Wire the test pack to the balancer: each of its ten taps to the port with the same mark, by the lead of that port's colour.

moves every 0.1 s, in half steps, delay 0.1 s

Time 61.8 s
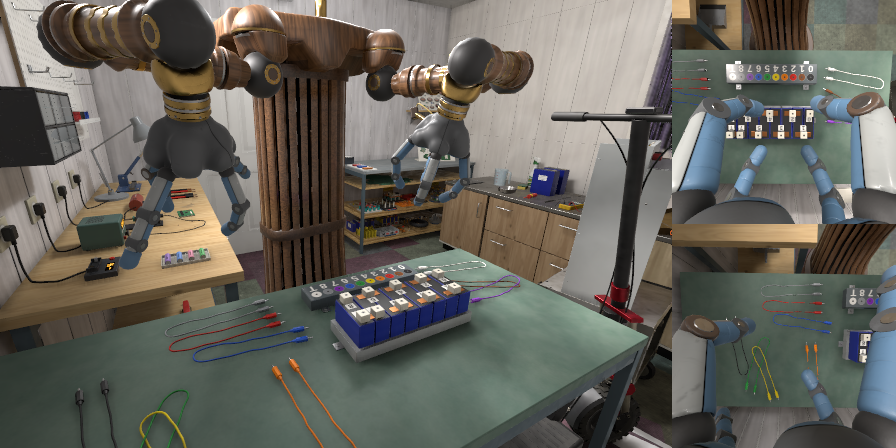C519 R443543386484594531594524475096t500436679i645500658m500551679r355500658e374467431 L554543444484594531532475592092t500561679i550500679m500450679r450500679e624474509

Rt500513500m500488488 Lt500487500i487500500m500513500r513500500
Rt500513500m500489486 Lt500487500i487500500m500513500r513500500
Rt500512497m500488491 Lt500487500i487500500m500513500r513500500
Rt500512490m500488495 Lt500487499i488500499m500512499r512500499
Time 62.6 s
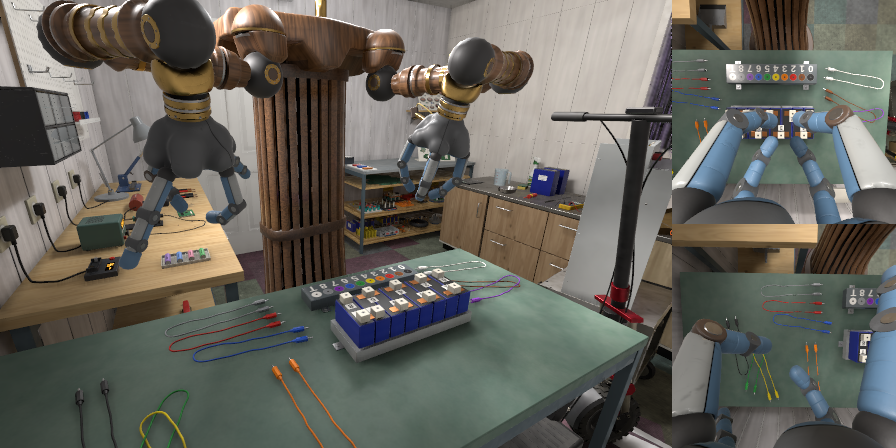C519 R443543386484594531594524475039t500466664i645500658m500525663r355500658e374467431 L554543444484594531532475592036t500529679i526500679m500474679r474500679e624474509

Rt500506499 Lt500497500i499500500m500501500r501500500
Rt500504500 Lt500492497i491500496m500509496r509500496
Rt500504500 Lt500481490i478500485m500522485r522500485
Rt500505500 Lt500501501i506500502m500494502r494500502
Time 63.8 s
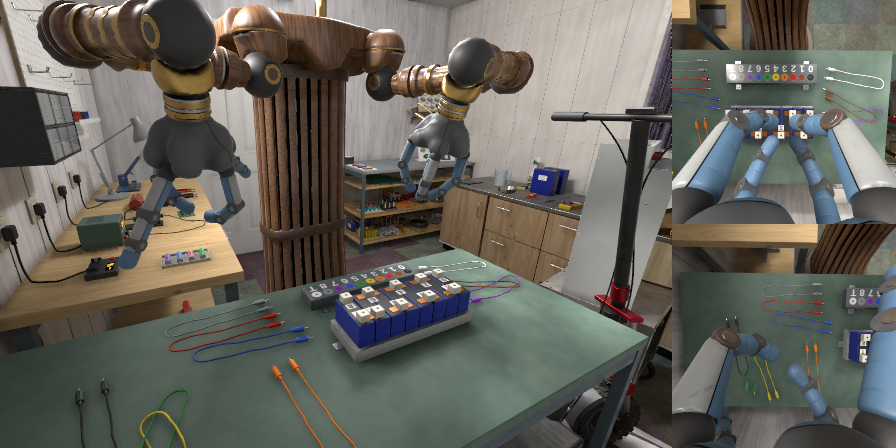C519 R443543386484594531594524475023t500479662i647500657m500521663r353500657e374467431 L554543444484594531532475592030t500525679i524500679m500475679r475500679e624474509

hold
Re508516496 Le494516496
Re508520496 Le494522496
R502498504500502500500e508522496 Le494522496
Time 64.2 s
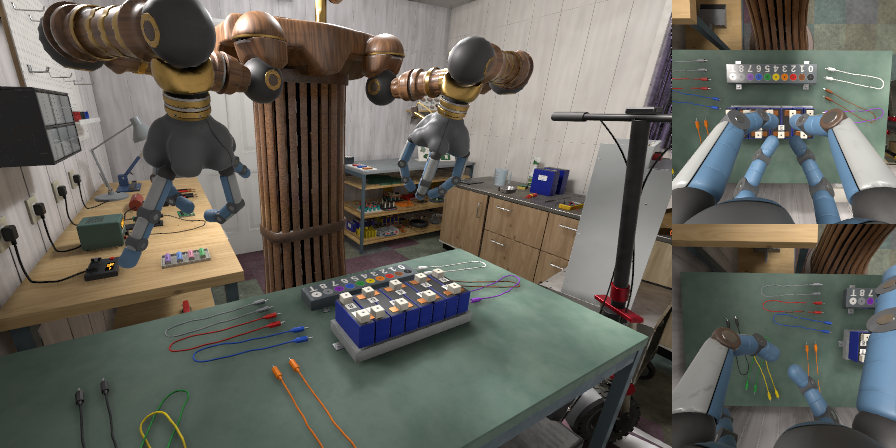C519 R443543386484594531594524475023t500479662i646500658m500521663r354500658e374468431 L553543444484594531532476592030t500525679i525500679m500475679r475500679e624474509

Re508518496 Le494516494
R500498504e508516496 L500500504e494516494
Re508514494 Le494514494
hold
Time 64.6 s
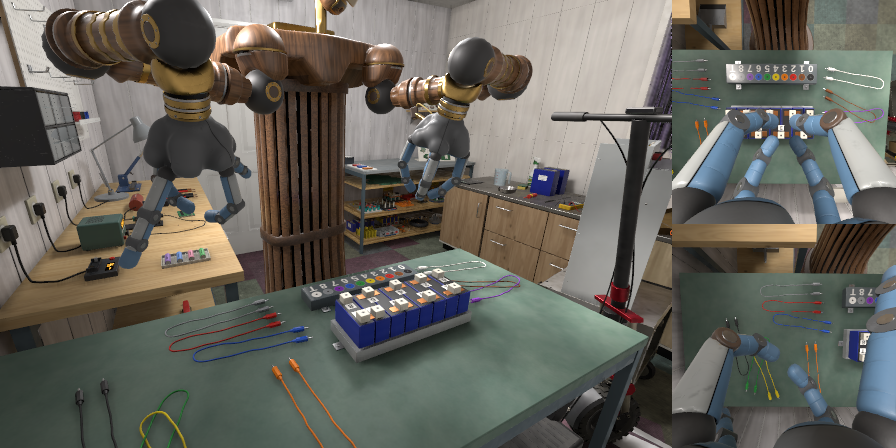C519 R443543386484594531593524474023t500479662i646500658m500521663r354500658e374471432 L554544444484594531532476592030t500525679i525500679m500475679r475500679e624478509

hold
hold
hold
R502500504500498500500
R505510512500488496500e504496498
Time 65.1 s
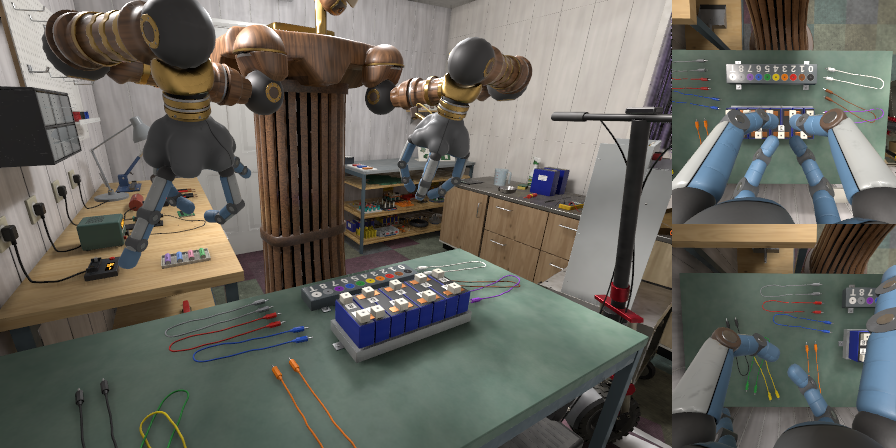C519 R443543386484594531593525474023t500479662i646500658m500521663r354500658e374472432 L553543444484594531532475592030t500525679i525500679m500475679r475500679e623478509

R511522524500476490500e498488504
R516536535499462486500e494506504
R520548545499450482500e486532507
R524556551499442478500e482550509
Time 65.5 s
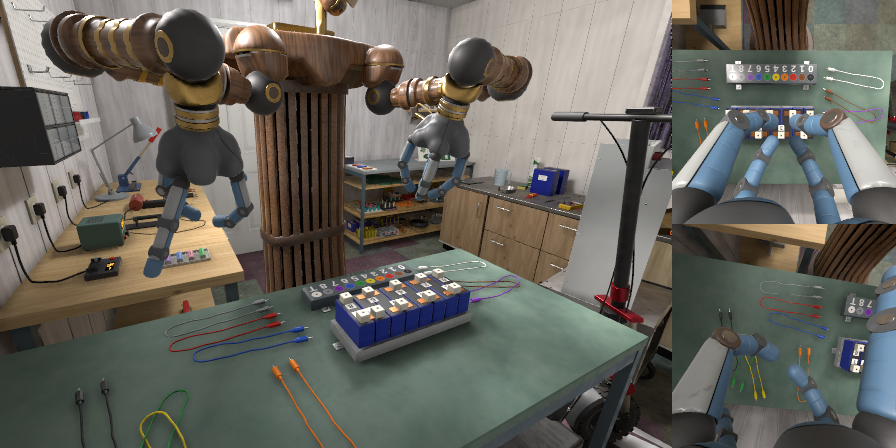C519 R445548390485595528598518492023t500479662i646500658m500521663r354500658e372471433 L554543444484594531532475592030t500525679i525500679m500475679r475500679e623478509

R526560553499438478500
R527562555499436480500
R527562555497436480500e486556509 Le496500496
R529562555497436480500e488550511 Le496498496
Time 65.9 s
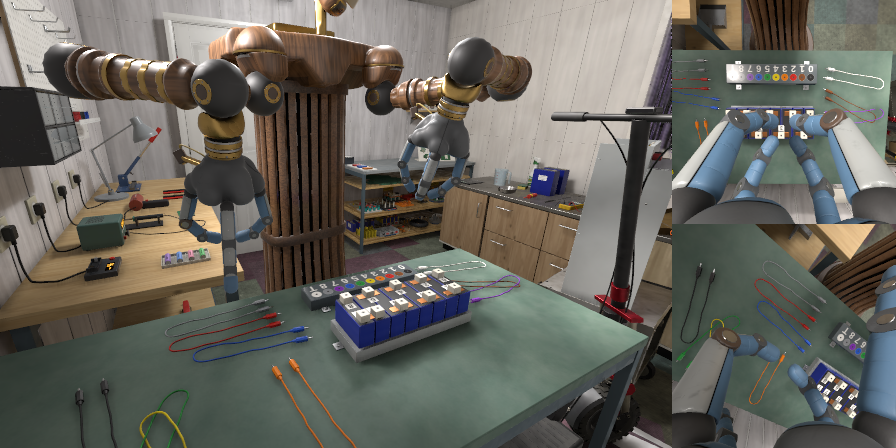C519 R450562401488597522592503538023t500479662i646500658m500521663r354500658e368483436 L553543444484594531532475592030t500525679i525500679m500475679r475500679e623479509

R527562555497436482500e494552508
R527560555495436484500e494546508
R527560555495436486500
R524560551493434486500
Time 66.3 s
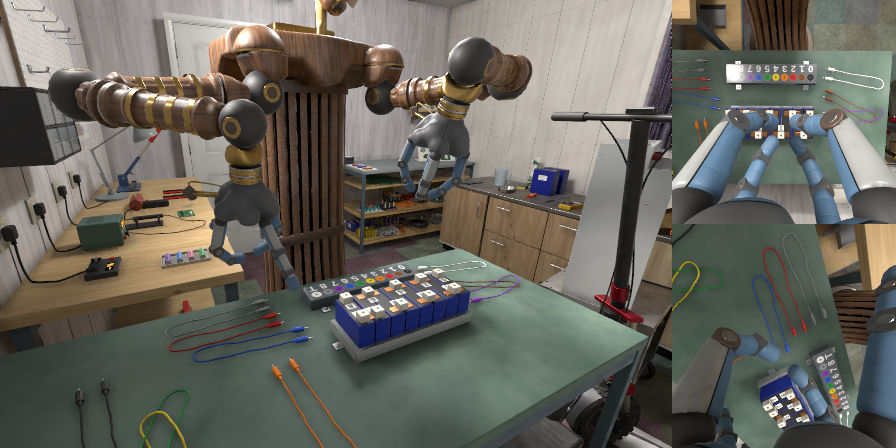C519 R456576412492599514562494578023t500479662i646500658m500521663r354500658e365493439 L553543444484594531532475592030t500525679i525500679m500475679r475500679e623478509

R522558547493434488500
R522558547494436490500
R522562543494438490500
R520568539494440490500e506526500
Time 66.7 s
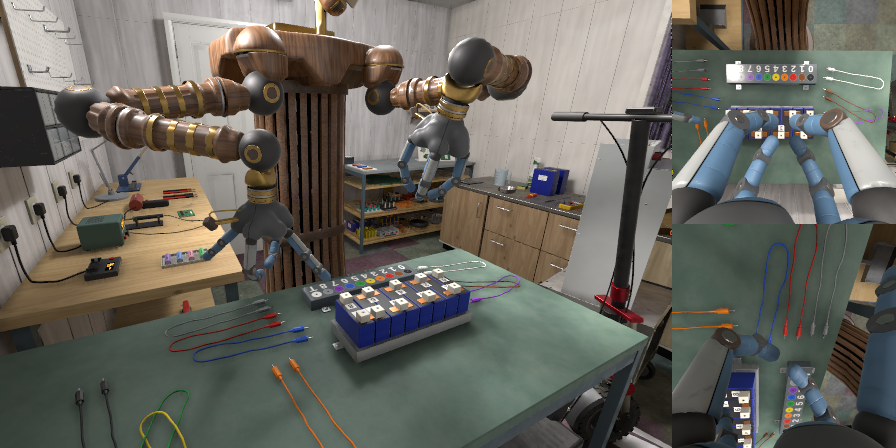C519 R461590422495600507515494599023t500479662i646500658m500521663r354500658e364502440 L553543444484594531532475592030t500525679i525500679m500475679r475500679e623478509

R516568533492444492500
R509556524492456494500
R505538516496468496500
R502518510498484498500
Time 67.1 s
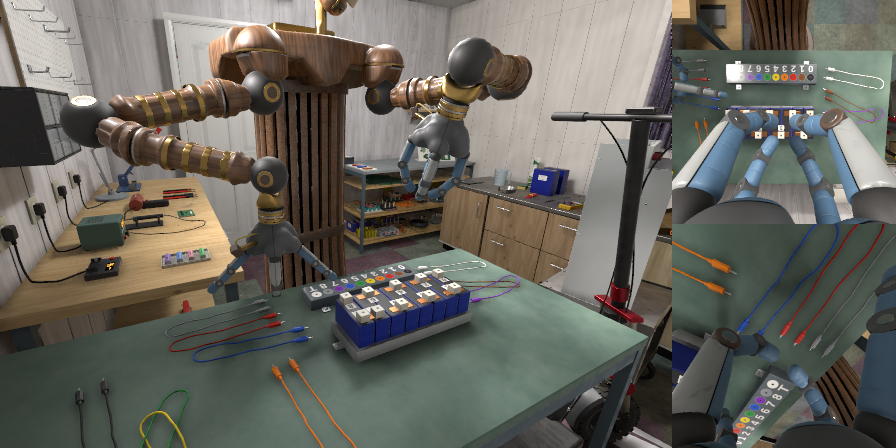C519 R465605428499600501473499596023t500479662i646500658m500521663r354500658e365507440 L553543444484594531532475592030t500525679i525500679m500475679r475500679e623478509

R500504506498496500500
hold
hold
R502528500500496500500 L513518515494500496500
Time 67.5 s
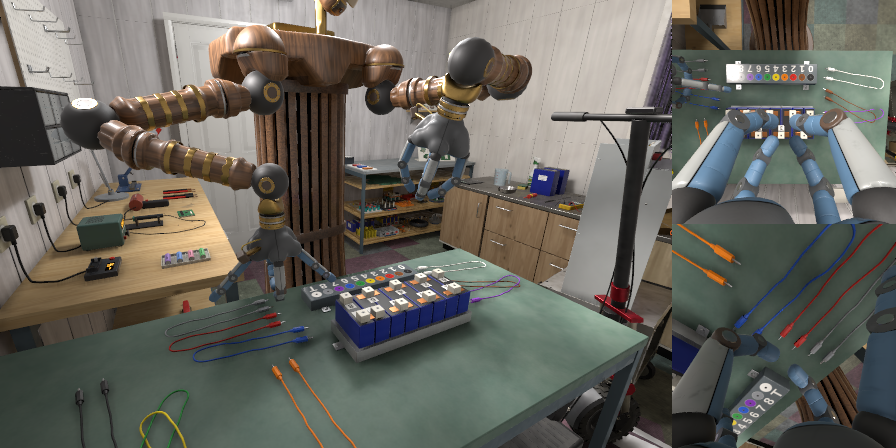C519 R465608429500600500466500594023t500479662i646500658m500521663r354500658e366507440 L553543444484594531532475592030t500525679i525500679m500475679r475500679e623478509

R504558498500490500500 L527538529486500493500
R504566498500488500500 L540560544478500491500
R504560500500488500500 L548574552473500489500
R502550502 L551576556473500487500e555518571
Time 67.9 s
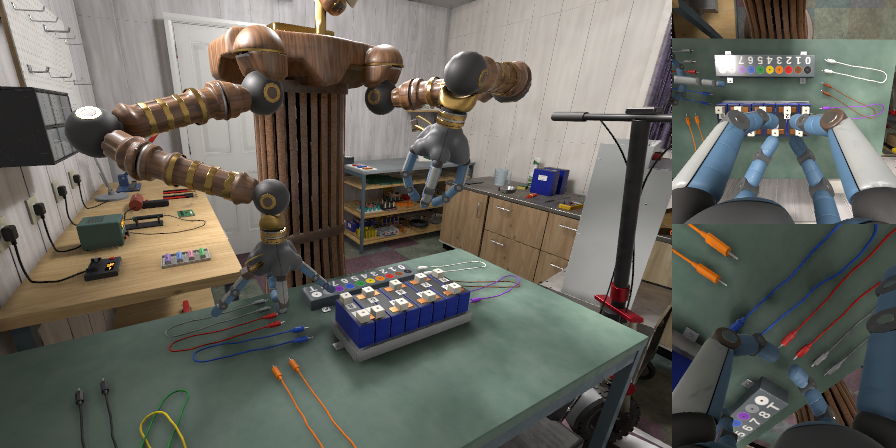C519 R465618429500600500460500592023t500479662i646500658m500521663r354500658e368512439 L559552449489597521531483594030t500525679i525500679m500475679r475500679e630480517

R502542502 L546570552475500487500
R500536500 L534554540480500491500
R500530496498502500500 L523538527486500493500
R504520490498506500500 L513520515
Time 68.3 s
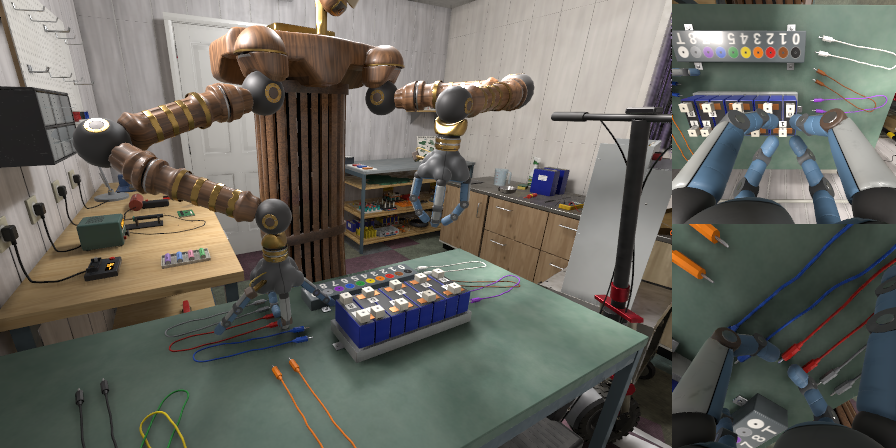C519 R466628428500600501457499590023t500479662i646500658m500521663r354500658e370518439 L569567459498600503530498595030t500525679i525500679m500475679r475500679e641484532

R507510488500508500500
R507512486500508500500 L500500502500500500500
R507512484498510498500m499503502
R505510488496510498500m498504503
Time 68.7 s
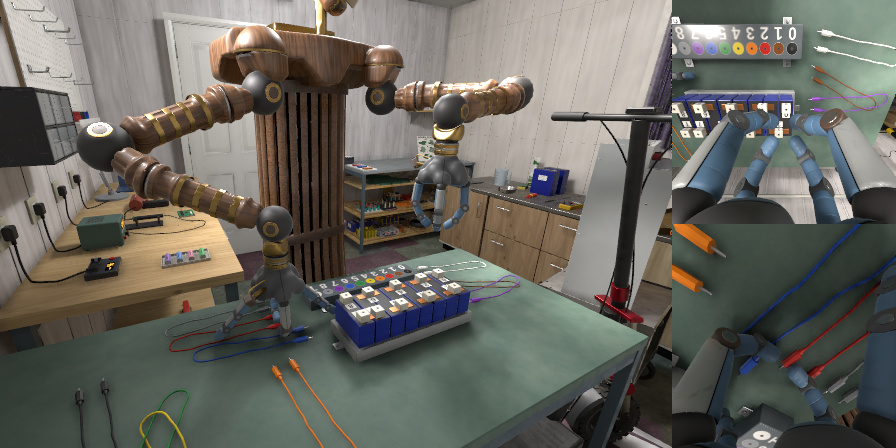C519 R467631425499600502462498592021t500479662i646500658m501519661r354500658e372520438 L570570460500600500530500595030t500525679i525500679m500475679r475500679e642485534

R502506494496508498500m498505504
R498502502t500498502
R496500508
R498502510
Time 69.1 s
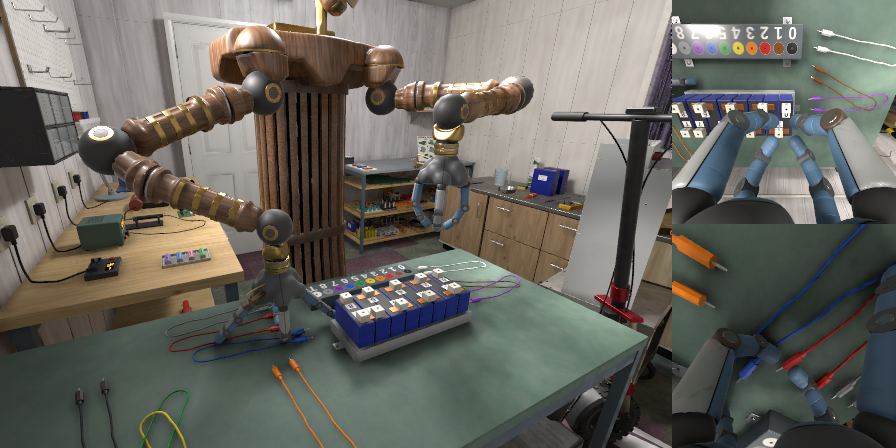C519 R468632423500600501467500594021t500480661i646500658m500521662r354500658e372522439 L570570460500600500530500595030t500525679i525500679m500475679r475500679e642485534

R498502506t500498502m500503503
hold
hold
Rm500504503
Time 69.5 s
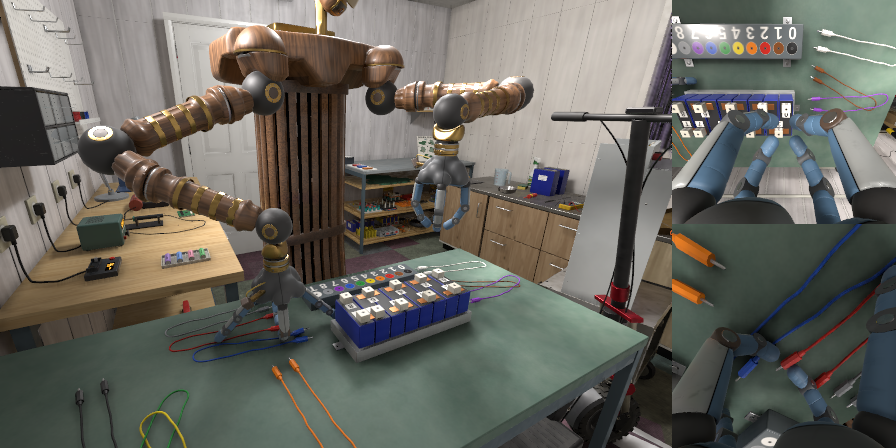C519 R467632424500600500467500594023t500478662i646500658m499521662r354500658e371522439 L570570460500600500530500595030t500525679i525500679m500475679r475500679e642485534

Rt500499502
hold
R500502506500506502500t500504501m501497501
R498502506500516502500t500505500m501496500e500520508
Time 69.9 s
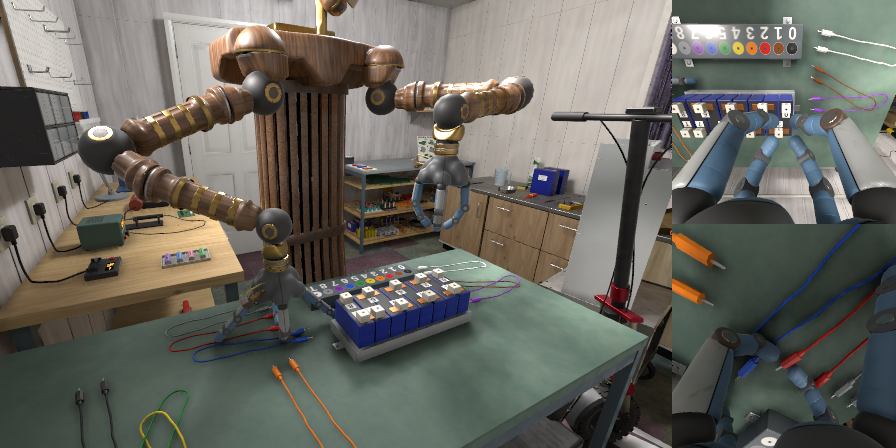C519 R467632424501600500467500594023t500478663i646500658m499521663r354500658e371522439 L570570460500600500530500595030t500525679i525500679m500475679r475500679e642485534

R498502506500518500500t500505500m500495500
Rt500505500m500495500
Rt500504501m500496501
Rt500504501m500496501
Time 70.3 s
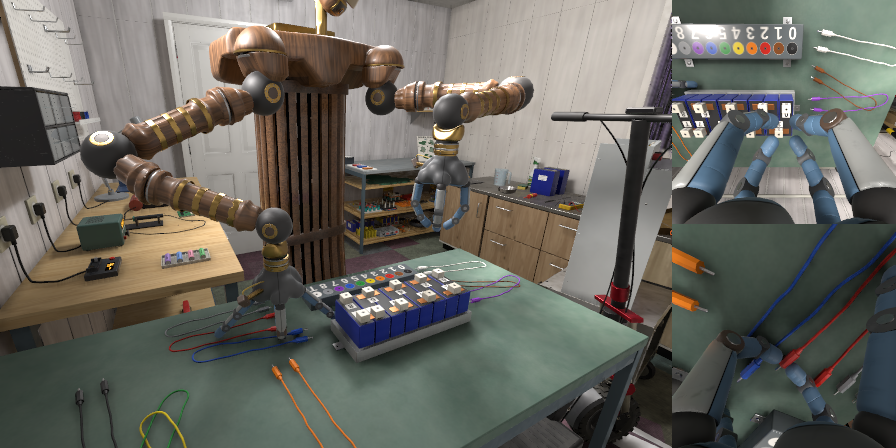C519 R467632424500600500476501597012t500484662i646500658m500516662r354500658e371524441 L570570460500600500530500595030t500525679i525500679m500475679r475500679e642485534

Rt500501499m500498499
Rt500506496i497500502m500491494r503500502
Rt500510493i493500506m500485489r507500506
Rt500511492i490500508m500484488r510500508
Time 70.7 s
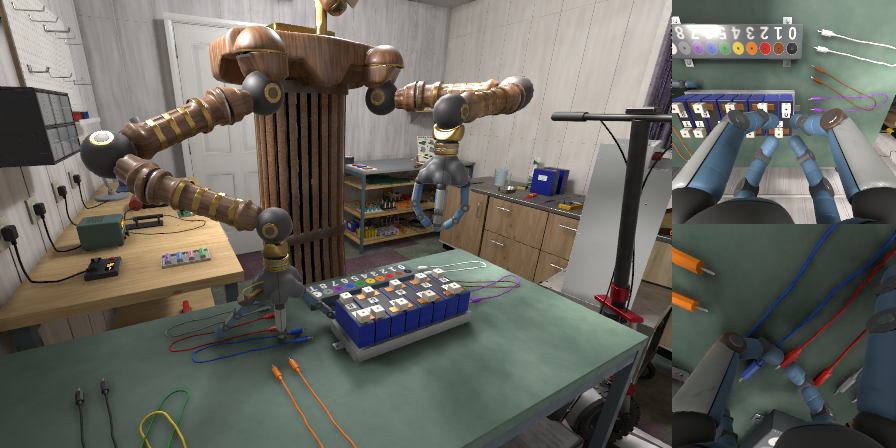C519 R467632424500600500476500597008t500486662i645500658m500514662r355500658e371524441 L570570460500600500530500595030t500525679i525500679m500475679r475500679e642485534

Rt500510493i492500506r508500506
Ri492500506r508500506
Ri493500505m500485489r507500505
hold
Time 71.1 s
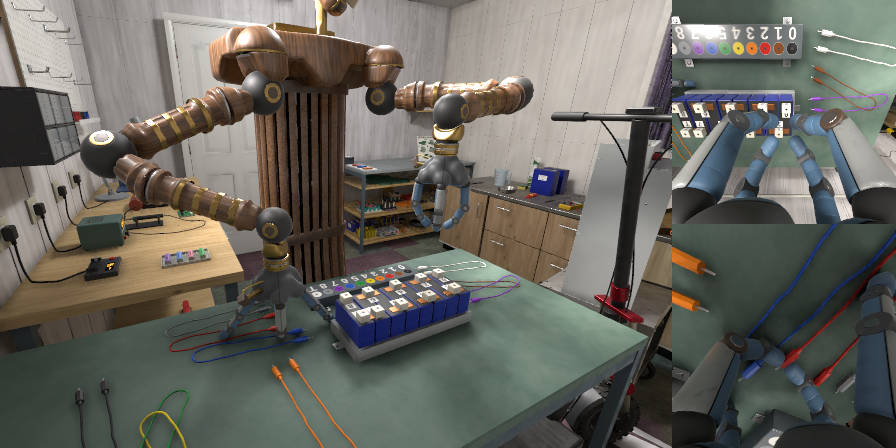C519 R467631424500600499476501597006t500487662i636500666m500513662r364500666e371524441 L570570460500600500530500595030t500525679i525500679m500475679r475500679e642485534

hold
Ri494500504r506500504
R498502504
R498480504
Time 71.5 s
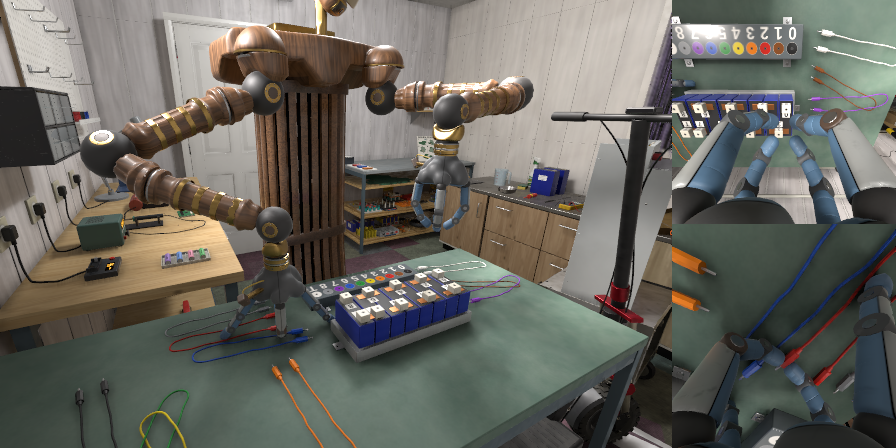C519 R467631424500600500476501597006t500487662i635500667m500513662r365500667e371524441 L570570460500600500530500595030t500525679i525500679m500475679r475500679e642485534

R498456502502504500500
R496440498502516496500
R494432492504530494500
R489426488508544490500
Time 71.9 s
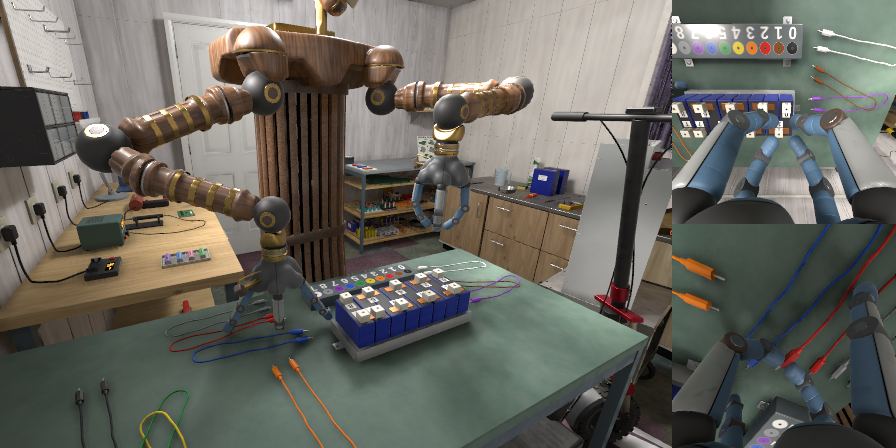C519 R466623424501600500481500598006t500487662i624500674m500513662r375500674e368520442 L570570460500600500530500595030t500525679i525500679m500475679r475500679e642485534

R485418483509558488500
R483414479511564487500
R485414479513564487500
R487414479515564487500
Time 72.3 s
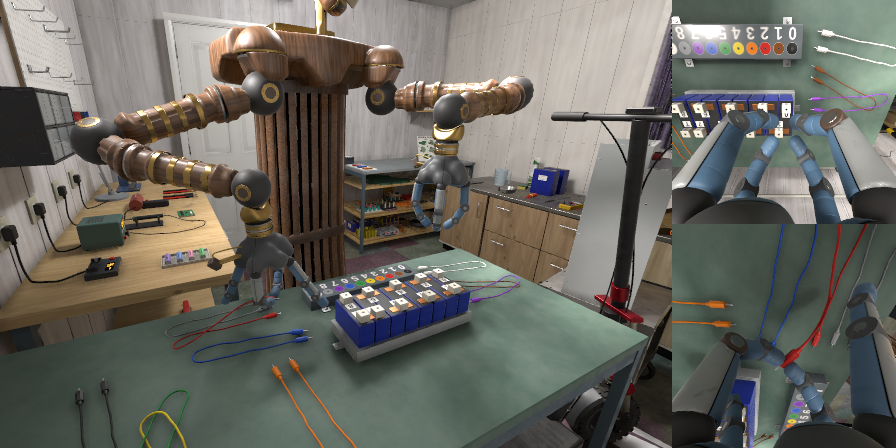C519 R464606420511599505522493597006t500487662i624500674m500513662r376500674e359517451 L570570460500600500530500595030t500525679i525500679m500475679r475500679e642485534

R489414476520564489500
R491416476522564491500
R495416476522562491500
R499414476524562491500
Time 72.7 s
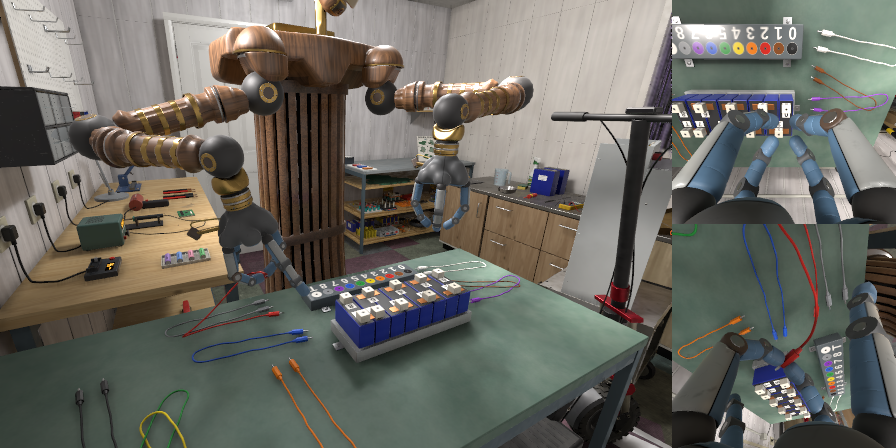C519 R462587414523597510564478574006t500487662i624500674m500513662r376500674e354516457 L570570460500600500530500595030t500525679i525500679m500475679r475500679e642485534

R503414474526562491500
R507416472528562493500e501474486
R511416471530560493500e505470480
R515416473532558493500e507470478
